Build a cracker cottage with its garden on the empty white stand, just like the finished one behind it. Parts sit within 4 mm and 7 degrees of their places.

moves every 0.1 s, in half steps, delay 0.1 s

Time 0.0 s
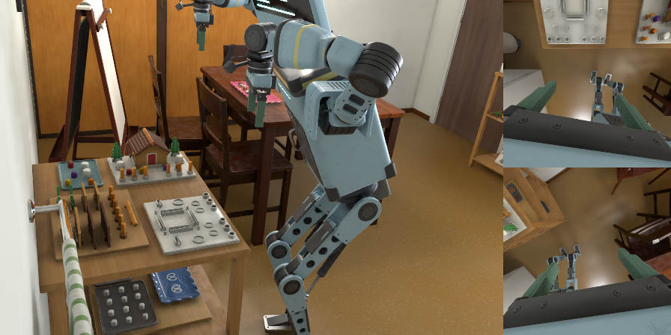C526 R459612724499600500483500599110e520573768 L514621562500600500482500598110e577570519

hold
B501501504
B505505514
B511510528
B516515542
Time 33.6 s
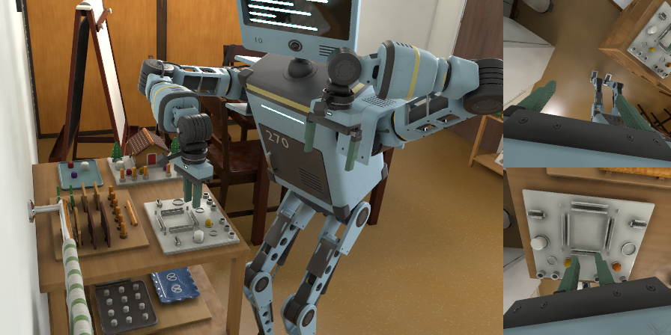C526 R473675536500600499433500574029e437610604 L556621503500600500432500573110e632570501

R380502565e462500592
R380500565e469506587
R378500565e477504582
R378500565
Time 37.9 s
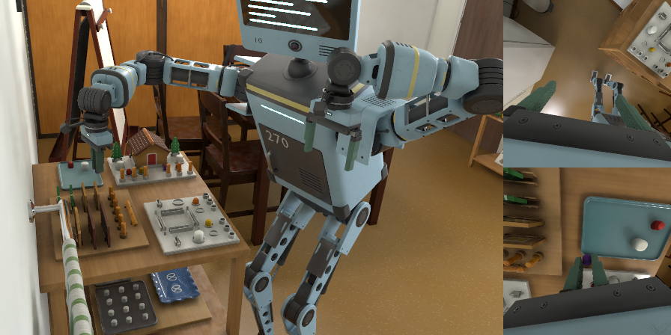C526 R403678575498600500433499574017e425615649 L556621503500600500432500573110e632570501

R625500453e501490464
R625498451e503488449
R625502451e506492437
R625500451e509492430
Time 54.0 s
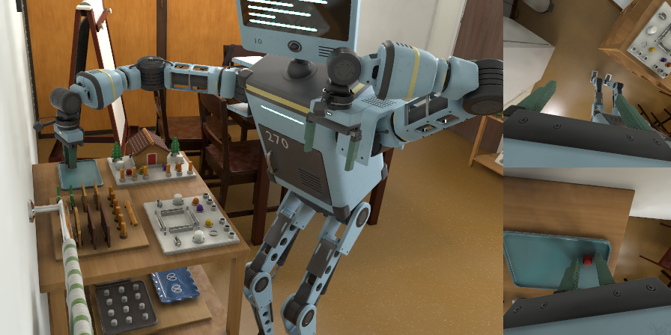C526 R371688601498600500433499574029e425621655 L556621503500600500432500573110e632570501

hold
hold
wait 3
R500488500
R504476497
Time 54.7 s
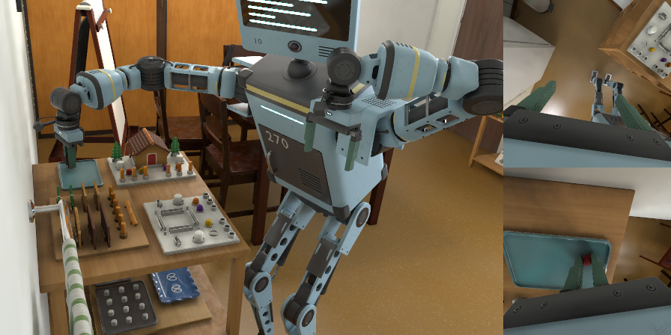C526 R371688601498600500433499574017e425621655 L556621503500600500432500573110e632570501

R515460490
R530452480e501476506
R553454463e501472504
R578468449502500500500e503480506
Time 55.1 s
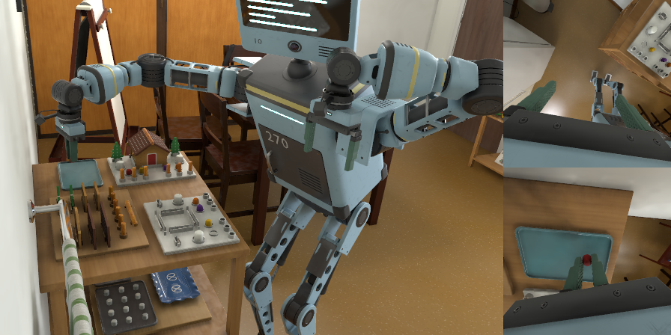C526 R374680598498600499433499574017e426618657 L556621503500600500432500573110e632570501

R596484437e499486494
R605494427e498492482
R611496425e499490474
R611498425
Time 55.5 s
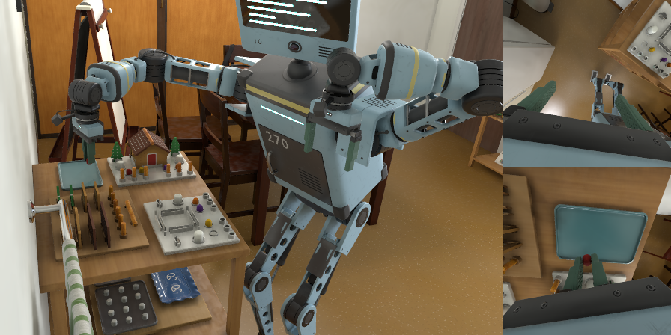C526 R393676586498600500433499574017e426615656 L556621503500600500432500573110e632570501

R611500423
R613506422e498496442
R613500422e501490433
R613498424e506490423
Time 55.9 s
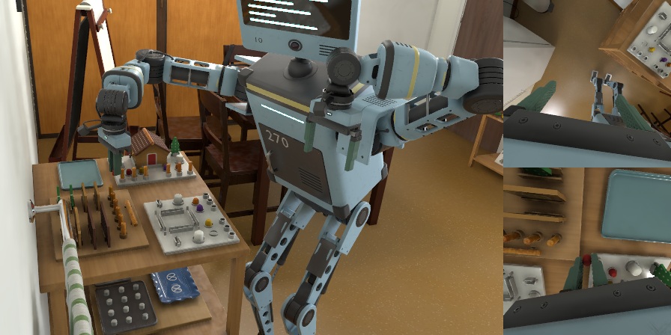C526 R417676569498600500433499574017e425613646 L556621503500600500432500573110e632570501

R613496422e511492416
R613502424e516492411
R613502424
R611500425
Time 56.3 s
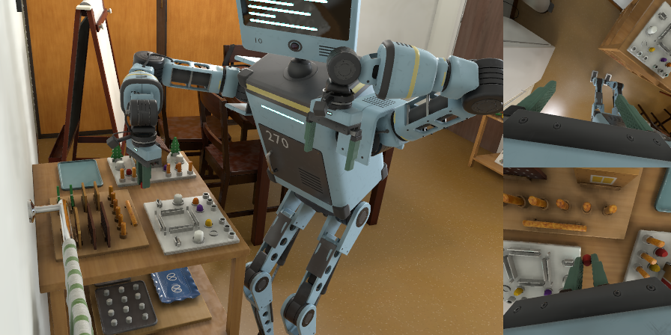C526 R442676553499600500433499574017e428611628 L556621503500600500432500573110e632570501

R613498422
R613500422e549496397
R613500424e557492399
R611500427
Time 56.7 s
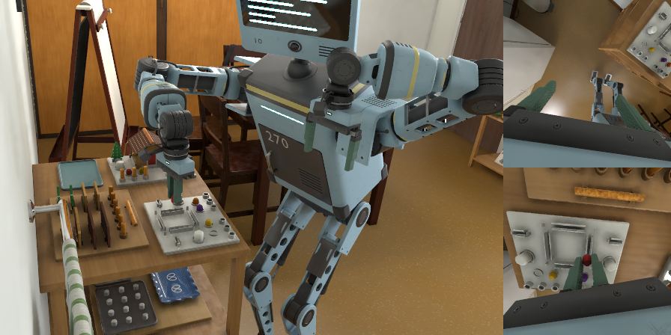C526 R466676537499600500433499574017e436611607 L556621503500600500432500573110e632570501

R600504434
R585508442
R559518460500500498500
R537524475
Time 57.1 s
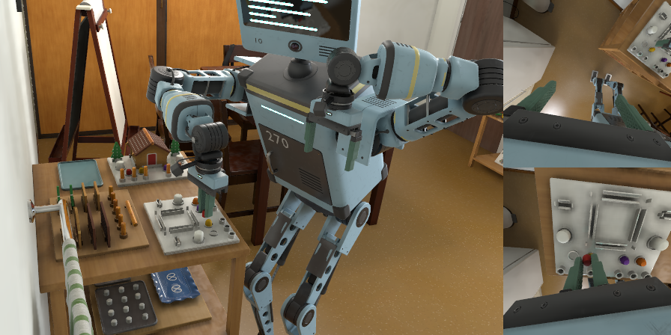C526 R488677523499600500433499574017e449612589 L556621503500600500432500573110e632570501

R517522488500500500500
R505514495
R502508498
hold
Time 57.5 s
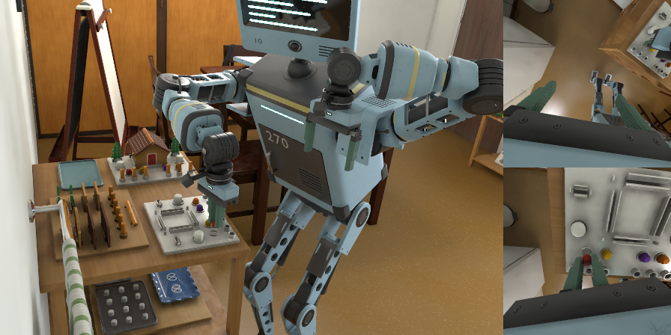C526 R493681519499600500433499574017e453615584 L556621503500600500432500573110e632570501

hold
hold
hold
R496504501498500498500
R494510499e496500503
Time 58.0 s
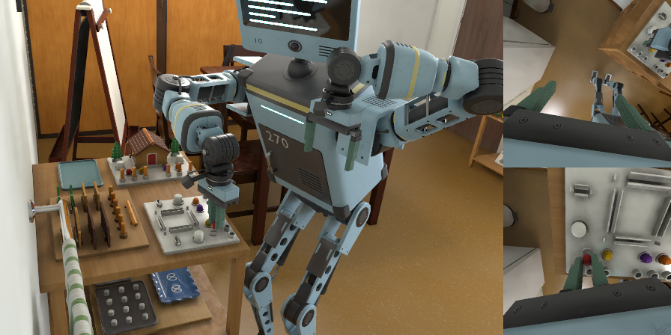C526 R493681519499600500433500574017e453615584 L556621503500600500432500573110e632570501

R496518499
R498524498
R500520498
R500512500
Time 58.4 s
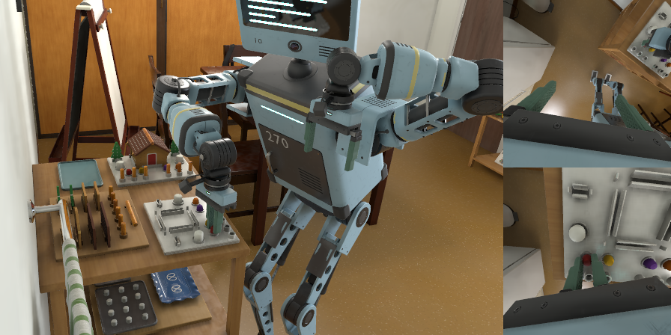C526 R492686519500600499433501574017e453616584 L556621503500600500432500573110e632570501

R500504500
hold
hold
R500502500500500500512
hold
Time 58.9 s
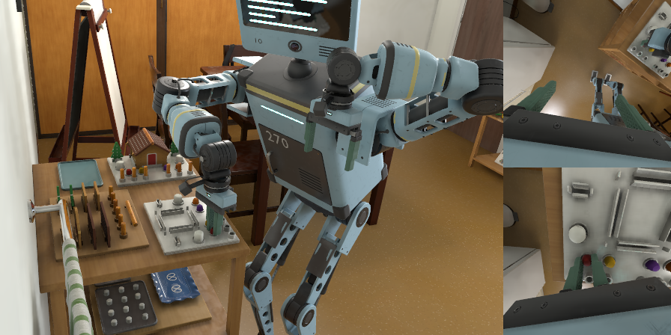C526 R492686518500600499433501574017e453617584 L556621503500600500432500573110e632570501

hold
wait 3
R500490500
R498476500
R490456503500496500500
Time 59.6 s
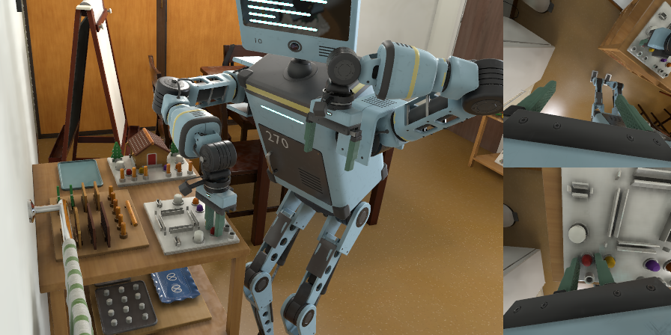C526 R492686518500600499433501574029e453617584 L556621503500600500432500573110e632570501

R479444509500490500488
R456446516500480500500e474468532
R431458523500470500500e465478539
R403474529500460500500e455488553
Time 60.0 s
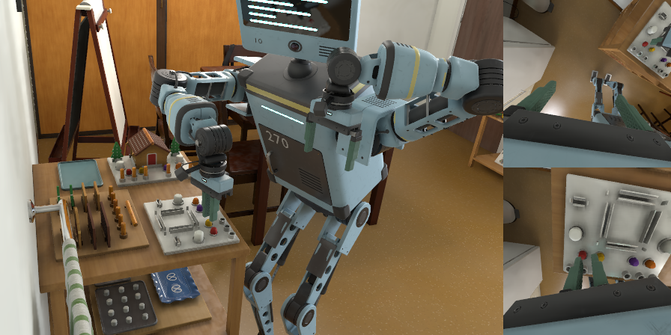C526 R487675520500600499427501569017e450612588 L556621503500600500432500573110e632570501

R388490535502452500500e450498563
R378494539500448500500
R376500541500448500500
R376502541500446500500
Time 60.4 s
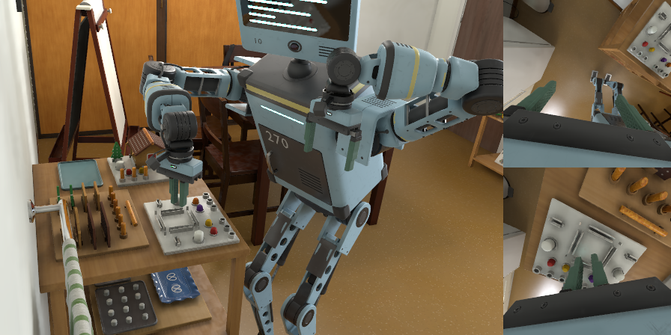C526 R464672527500600499409501541017e439611601 L556621503500600500432500573110e632570501

R376502541500446502500e469508557
R376500539500446502500e476504550
R376498539500446500500e481504541
R382500538500446500500e485510536
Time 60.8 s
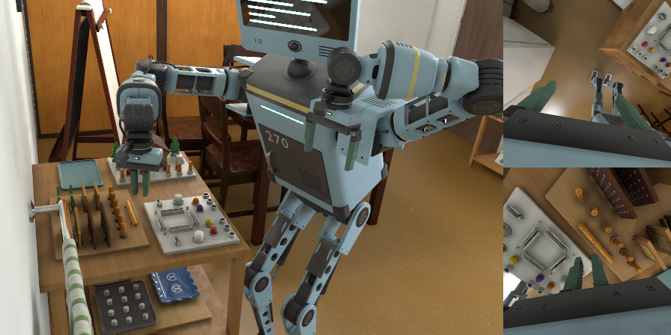C526 R437672536500600499400500503017e432613613 L556621503500600500432500573110e632570501

R390502535500450500500e490510528
R411504528500460502500e494506515
R434504521500470502500
R459504512500482500500
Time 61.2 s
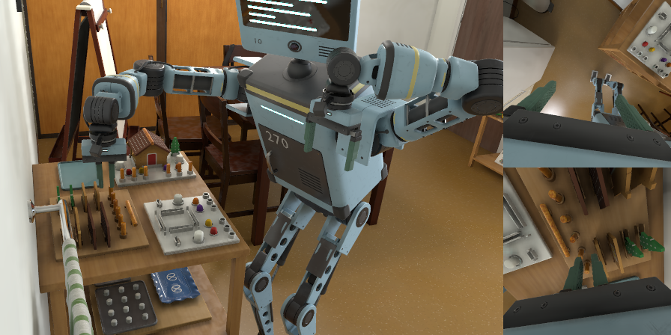C526 R414672543500600500405500468017e430615619 L556621503500600500432500573110e632570501

R479504507500490500500
hold
hold
hold
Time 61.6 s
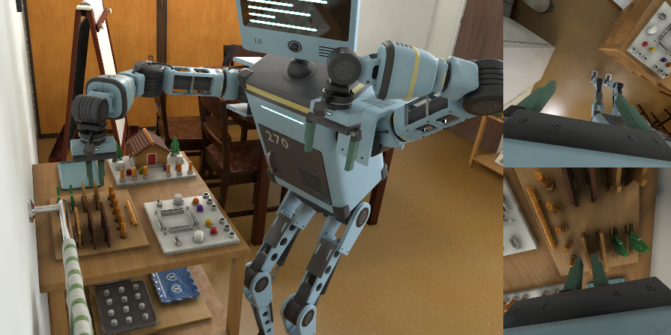C526 R408673545500600500409500459017e430616619 L556621503500600500432500573110e632570501

hold
hold
R498504498498500502500
R498510498
R500522500
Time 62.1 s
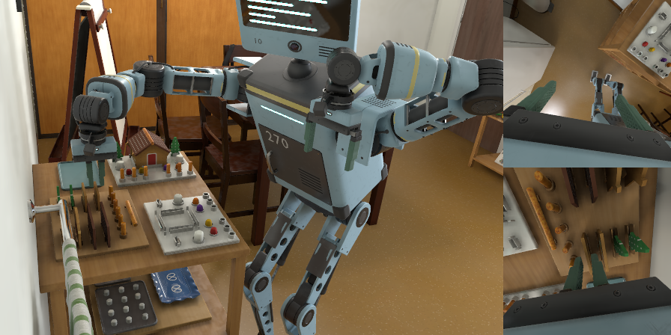C526 R408673545499600499409499459017e429616620 L556621503500600500432500573110e632570501

R500530500
R500530500
R500522500
R500512500
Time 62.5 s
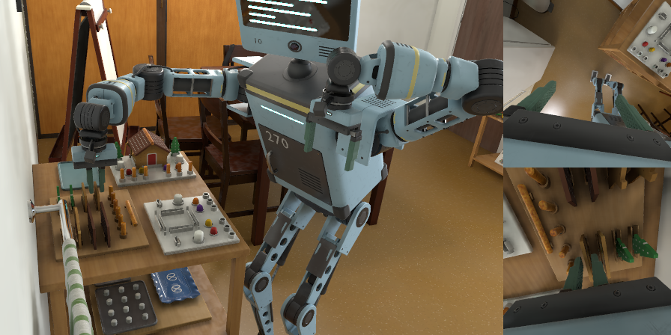C526 R408678545499600499409499459017e429618620 L556621503500600500432500573110e632570501

hold
hold
R500500500500500502490
hold
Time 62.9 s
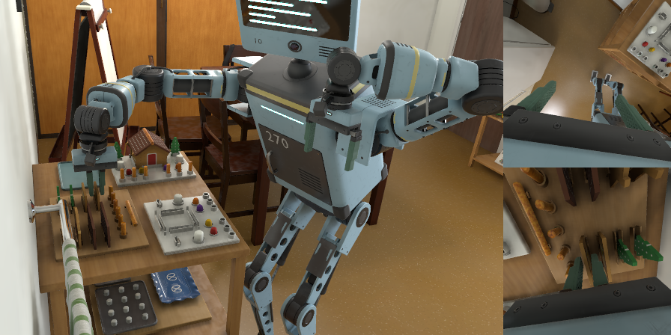C526 R408680545499600499409499459017e429619620 L556621503500600500432500573110e632570501

hold
hold
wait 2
R500494500
R500488500
